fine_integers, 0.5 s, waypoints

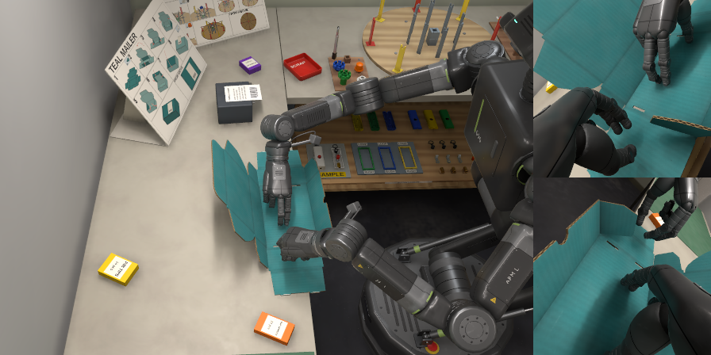R 586 -14 775, 2 2 -100, 0 100 2, 96, tips 15 -9 123, 24 104 125, 6 104 125, -10 40 66, -21 39 60. L 562 167 810, 1 -12 -99, -85 52 -7, 21, tips 15 -30 124, 24 -65 125, 6 -66 125, -10 -40 66, -21 -39 59. Base. Camera 704 887 1922, -5 -66 -75, -100 5 2
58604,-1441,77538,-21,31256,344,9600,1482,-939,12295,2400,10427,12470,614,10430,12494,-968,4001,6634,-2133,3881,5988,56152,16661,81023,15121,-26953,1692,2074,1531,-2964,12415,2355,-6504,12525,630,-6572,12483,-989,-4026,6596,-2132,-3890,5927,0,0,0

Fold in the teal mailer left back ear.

58484,-1902,76211,50,31402,-169,8309,1529,-642,12329,2404,10414,12474,526,9685,12708,-1017,3952,6668,-2123,3927,6038,61033,21982,80060,11404,-27245,5062,0,1643,-4612,12041,2239,-5585,12401,634,-5517,12271,-986,-4016,6319,-2050,-3883,5658,95,0,-3
